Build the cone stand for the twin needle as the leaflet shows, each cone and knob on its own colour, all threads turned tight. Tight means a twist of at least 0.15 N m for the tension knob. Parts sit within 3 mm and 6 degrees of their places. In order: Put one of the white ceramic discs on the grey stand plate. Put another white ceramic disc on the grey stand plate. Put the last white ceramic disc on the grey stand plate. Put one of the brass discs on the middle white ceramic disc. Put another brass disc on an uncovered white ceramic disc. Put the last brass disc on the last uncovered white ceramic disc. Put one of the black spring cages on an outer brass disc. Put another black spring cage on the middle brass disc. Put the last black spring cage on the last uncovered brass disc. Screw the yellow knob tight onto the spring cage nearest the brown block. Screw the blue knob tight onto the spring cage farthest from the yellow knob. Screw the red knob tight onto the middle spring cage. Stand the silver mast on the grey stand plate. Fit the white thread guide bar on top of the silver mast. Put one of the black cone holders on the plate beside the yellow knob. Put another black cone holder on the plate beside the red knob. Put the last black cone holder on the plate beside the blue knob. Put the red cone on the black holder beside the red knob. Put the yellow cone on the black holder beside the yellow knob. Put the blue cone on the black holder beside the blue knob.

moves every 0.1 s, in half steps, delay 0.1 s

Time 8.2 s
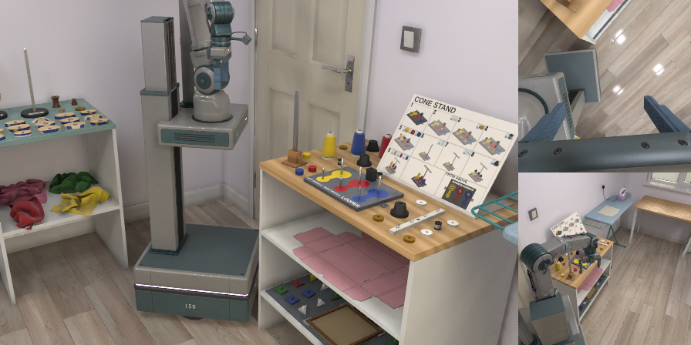C523 R471615706500600499484499401110e437533785

hold
B500500498
B499500493
B499500485
B498500475
B498500467
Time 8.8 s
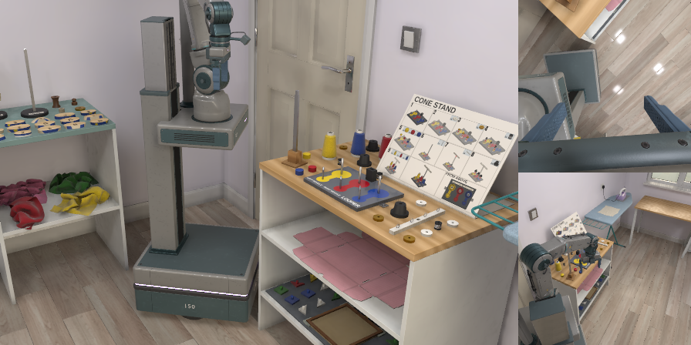C523 R470615705500600499483499402110e437533785

B497500460
B496500454
R499500499 B495500447
B495500440
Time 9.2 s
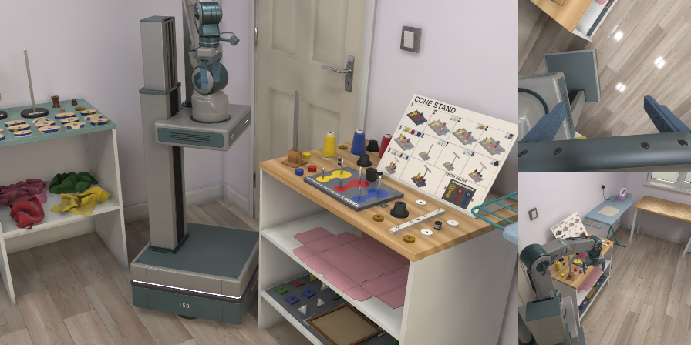C523 R460615703500600499472499404110e436533785

B495500434
B495500429
B494500424
R499500501 B493501420
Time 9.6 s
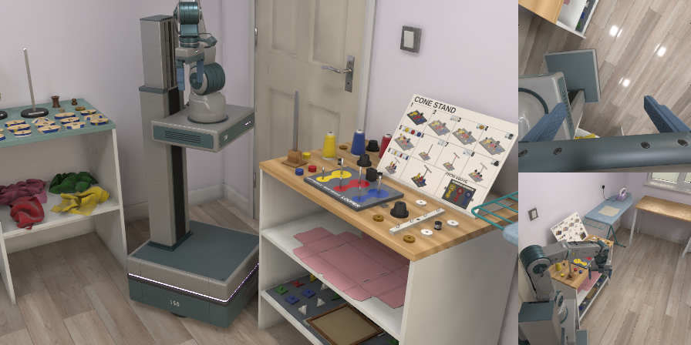C523 R444615702500600499456499410110e434533787

B493501415
B493501412
B493501410
B492501409
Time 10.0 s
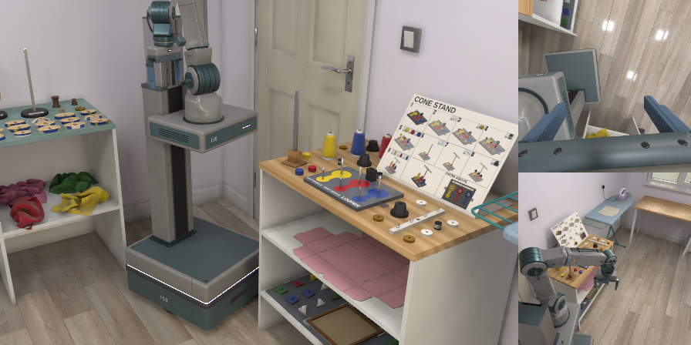C523 R422615704500600499437499423110e432533789

B492501408
B493501407
B493501408
B493501409
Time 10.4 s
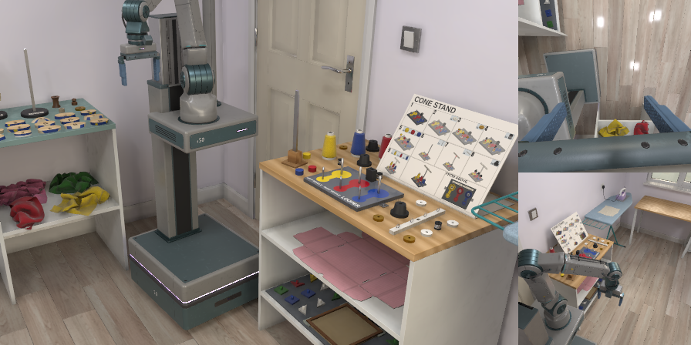C523 R399615713500600499419499441110e431533793

B493501411
B493501413
B493501417
B494501421
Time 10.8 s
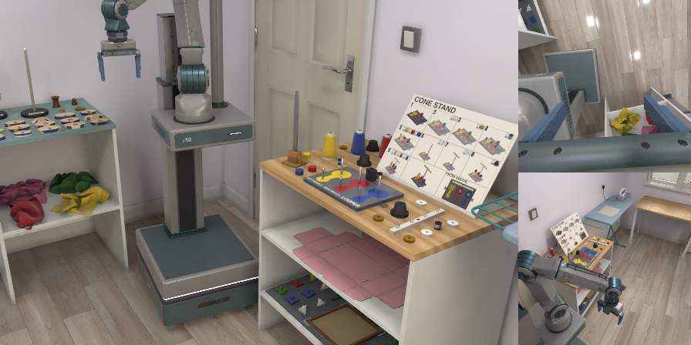C523 R380615726500600500407499463110e430533796

B494501426
B495501431
B495501437
B496501444
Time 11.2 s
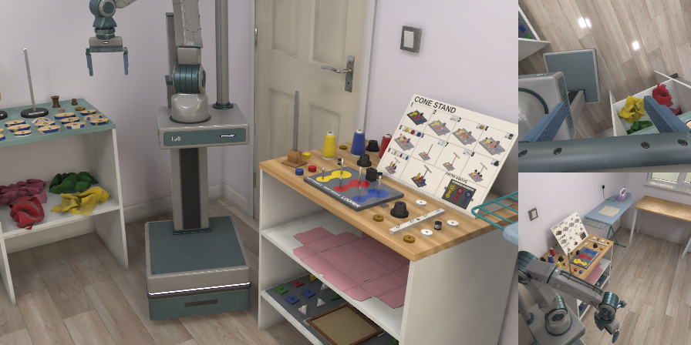C523 R367615741499600500401499483110e430533799

B496501450
B496500457
R501500499 B497500464
B498500471
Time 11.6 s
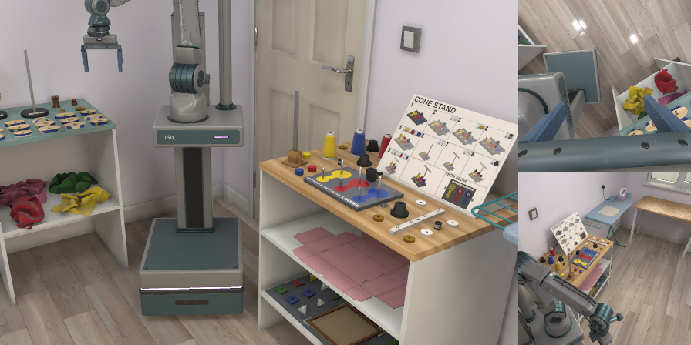C523 R360615753499600500400499497110e431533801

B499500479
B499500486
B500500495
B504500499
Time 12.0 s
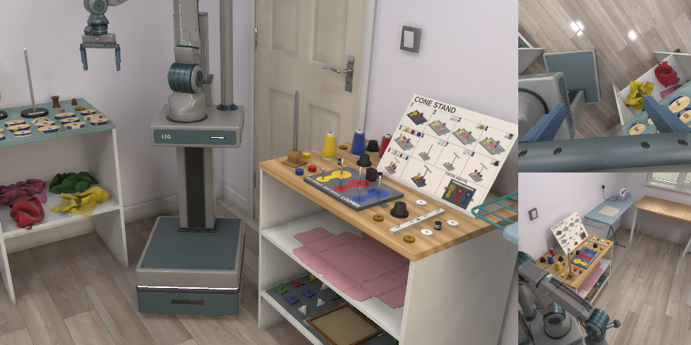C523 R357615758499600500400499504110e431533801

R500500497 B512500500
B521500498
B529500496
B536500494
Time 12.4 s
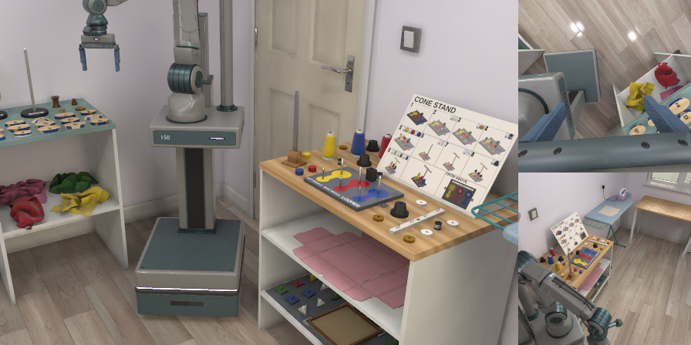C523 R357615754499600500400499504110e431533797

B544500492
B551500491
B557500491
B562499492
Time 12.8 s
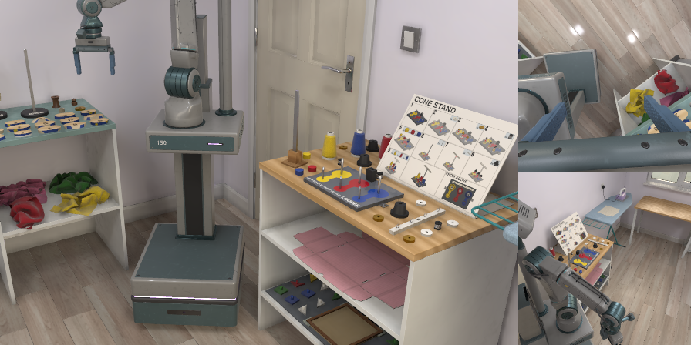C523 R356615738499600500400499505110e430533781

B567499491
B571499491
B575499493
B577499492
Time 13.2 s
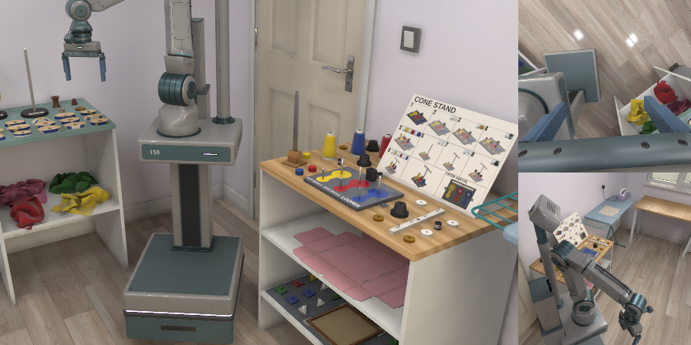C523 R353615714499600500400499507110e429533755

B578499492
B578499492
B577499493
B576499493
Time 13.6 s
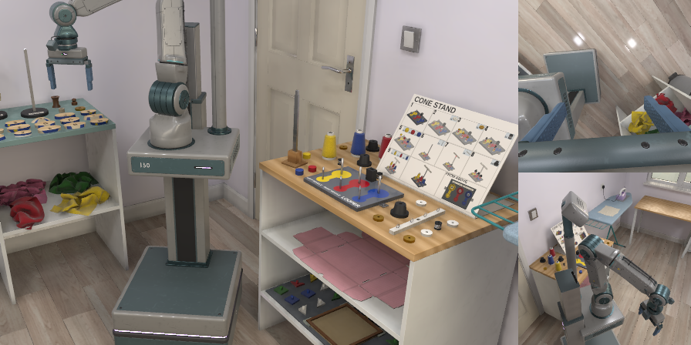C523 R350615685499600500400499510110e427533724

B573500494
B570500494
B565500494
B561499492
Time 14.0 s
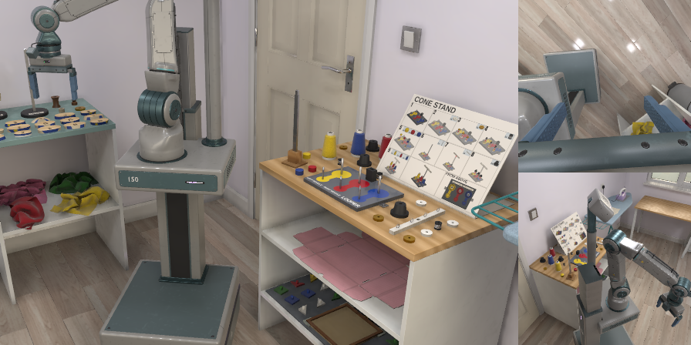C523 R347615656499600500401499511110e424533694

B555499493
B549500495
B541500498
B534500498
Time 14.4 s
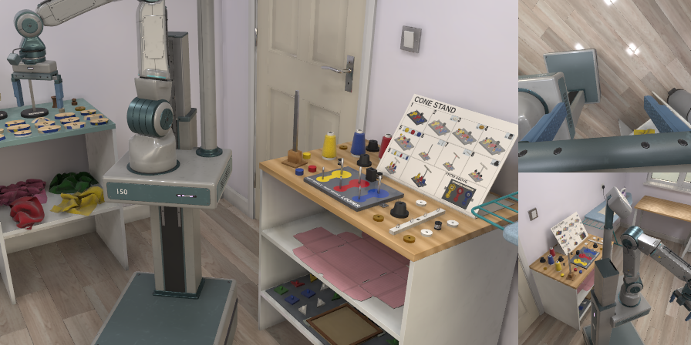C523 R343615636499600500401499514110e421533672

B526500497
B518500498
B509500499
hold
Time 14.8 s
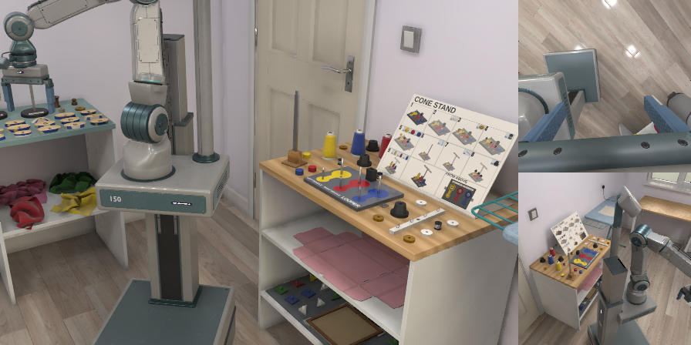C523 R342615625499600500401499514110e420533660

hold
hold
R500500500
hold
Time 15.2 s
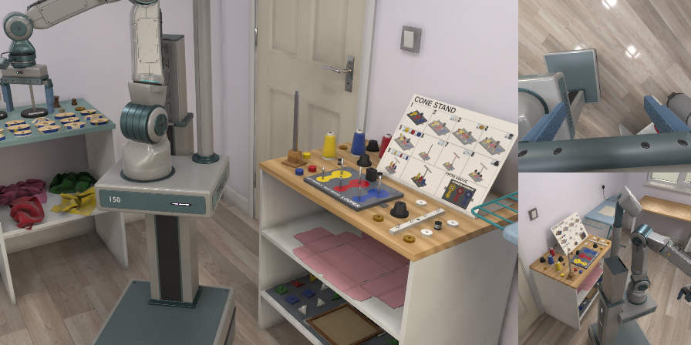C523 R341615625499600500401499514110e420533660

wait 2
B501500503
B502500507
B503500513
B504500519
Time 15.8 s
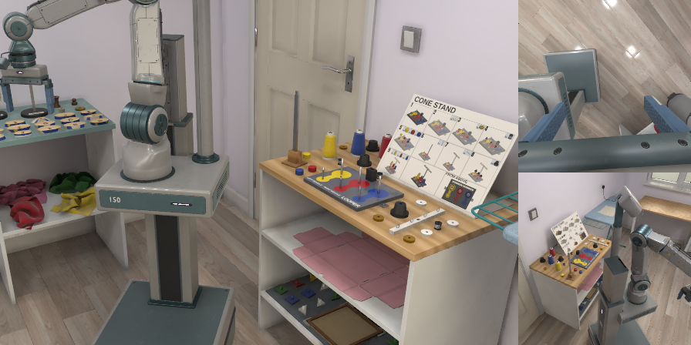C523 R342615624499600500401499514110e419533660

B505500525
B506500530
B507500535
R501500499 B509500540
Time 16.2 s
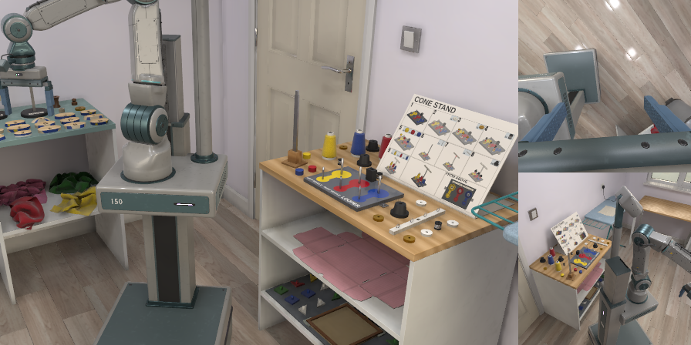C523 R344615617499600500400499507110e419533658

B510500545
B511501549
B512501554
B513501558
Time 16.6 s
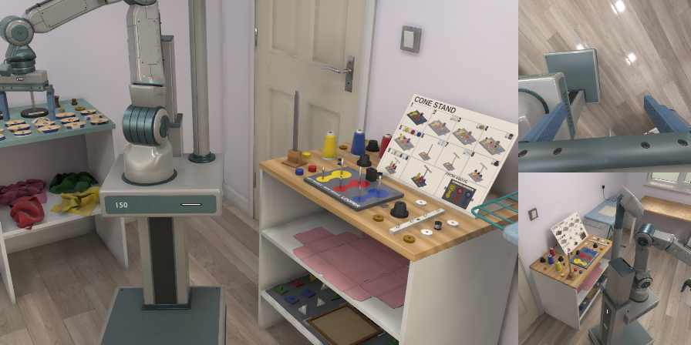C523 R349615604499600500400499495110e418533654

B514501562
B514501566
B515501570
B516501573
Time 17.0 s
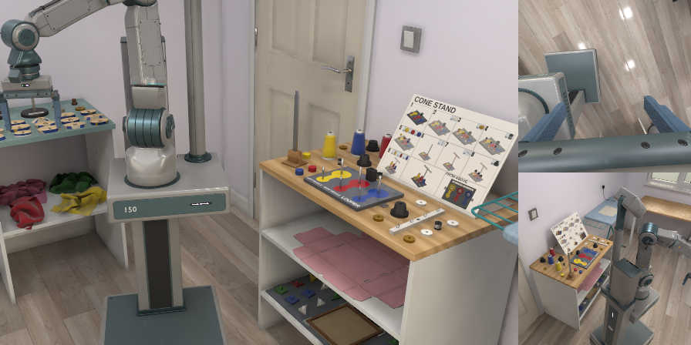C523 R358615587499600500402499478110e418533648

B517501577
R500500497 B518501580
B518502583
B519502586
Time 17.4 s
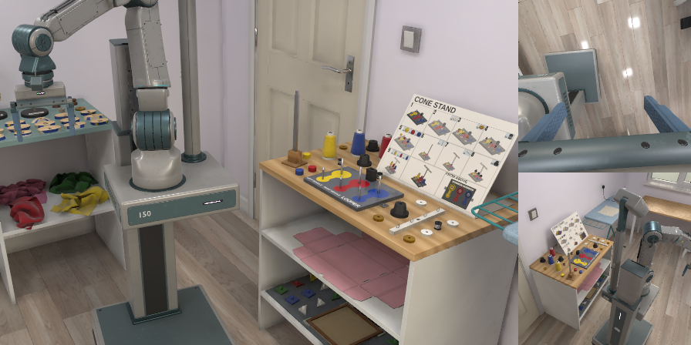C523 R373615569500600499409499458110e420533641

B519502588
B520502589
B520502590
B520502592
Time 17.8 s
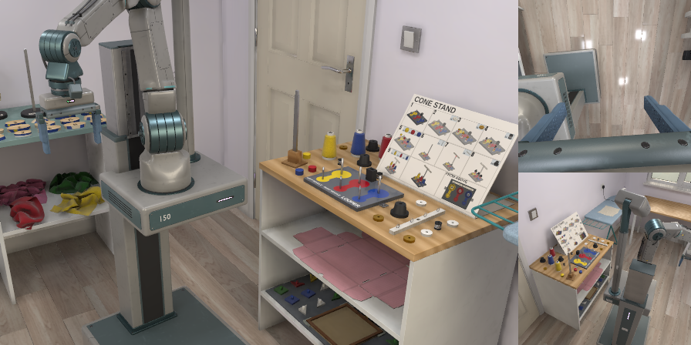C523 R395615553500600499422499438110e423533634

B520502593
B521502594
B521502594
B521502593
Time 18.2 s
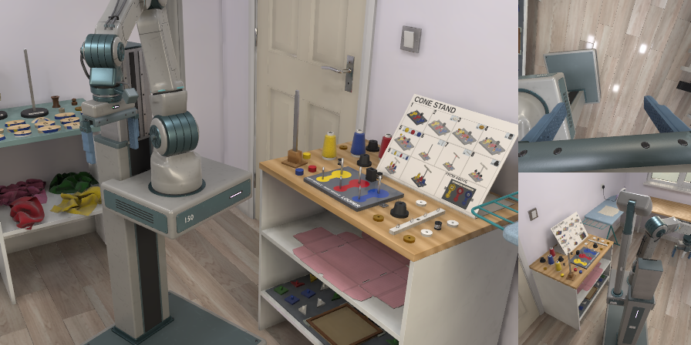C523 R423615542500600499441499420110e428533627

B520502593
B520502593
B520502593
B520502591
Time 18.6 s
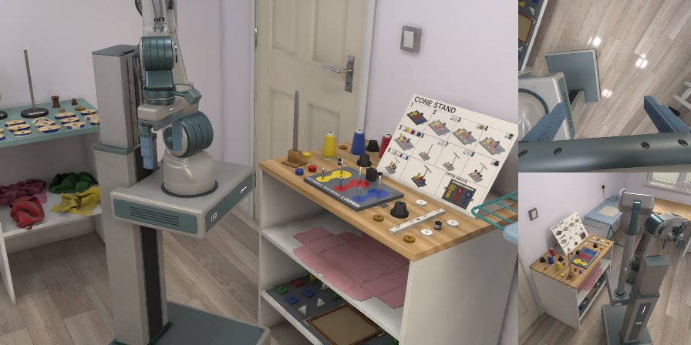C523 R452615538500600499463499407110e435533622

B520502589
B520502587
B519502586
B518502583
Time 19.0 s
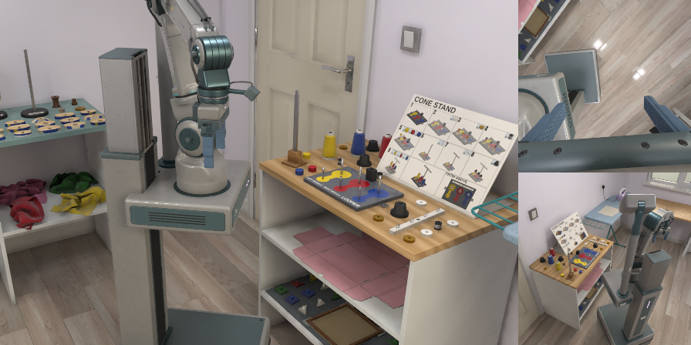C523 R480615542500600499488499401110e443533619

B517502581
B517502577
B516502574
B516502570
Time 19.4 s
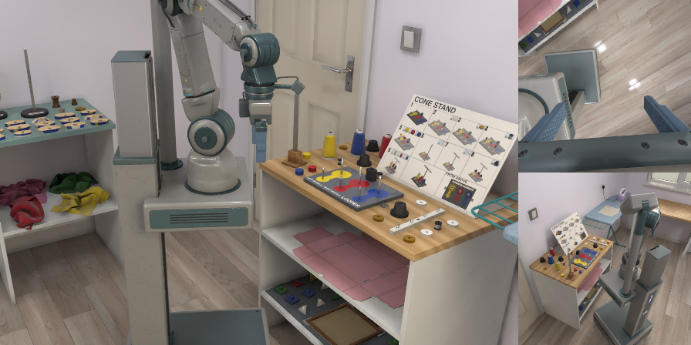C523 R505615551500600499511499401110e451533618

B515502567
B514502563
B512502559
B511502555
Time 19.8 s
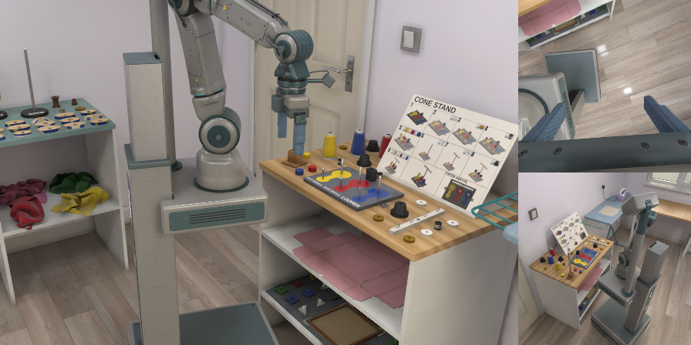C523 R523615563500600499530499404110e457533618

B511502551
B510502546
B509502540
R497500500 B507501535
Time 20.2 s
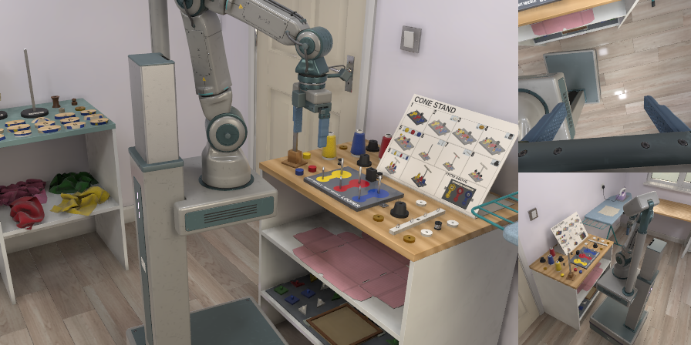C523 R535615574500600500543499410110e462533619

B507501531
B505501527
B504501522
B503501516
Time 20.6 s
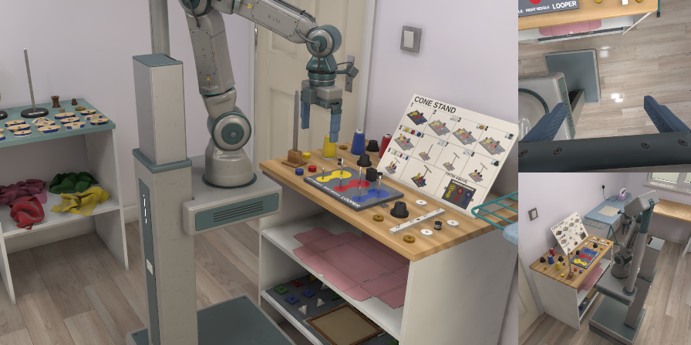C523 R541615582501600500551499414110e464533621

R500500497 B502501511
R501500499
hold
hold
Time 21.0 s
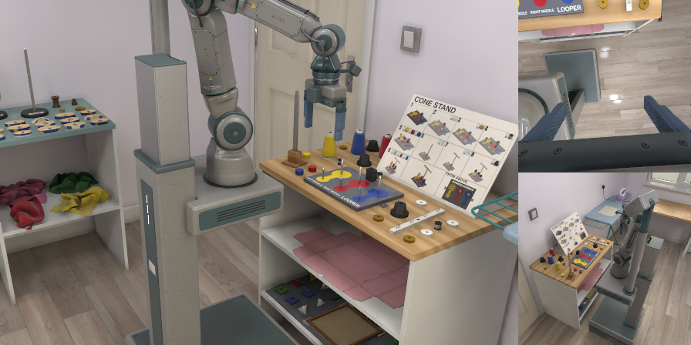C523 R543615585500600500554499416110e466533621

hold
R521516502 B500500500
R544534502
R571554504501500501500
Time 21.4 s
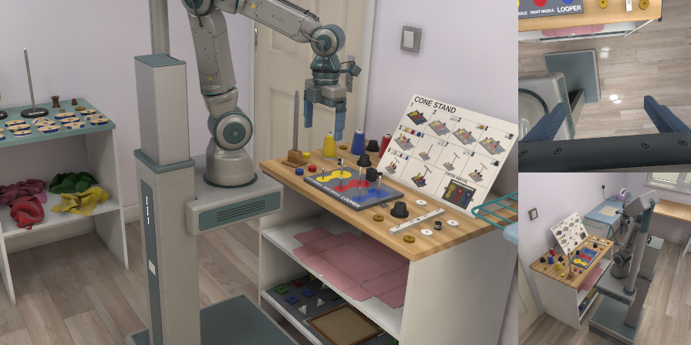C523 R544615584501600500554499416110e467533621

R582566505501500501486
R588574505
R590576505499500499466
R590576505
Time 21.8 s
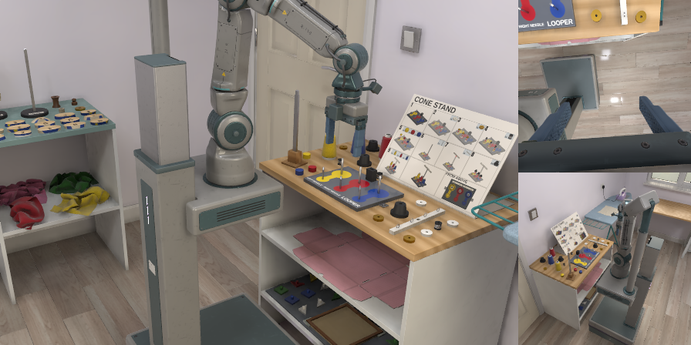C523 R559628585499600500554501416096e492532628

R590576505500500497478
R592578503
R592576503500500500493
R592576506
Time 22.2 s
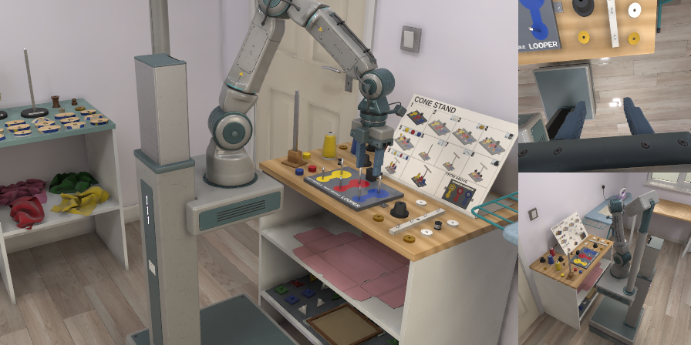C523 R577643586500600500554500416052e519539634

R592576506
R592576506
R593576505
R593576505500502497500
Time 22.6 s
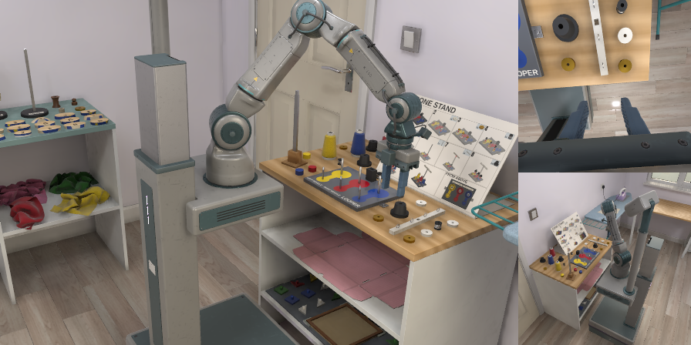C523 R596659587499600500554500416045e540551635

R590576505
R581572503
R571566504
R552554503
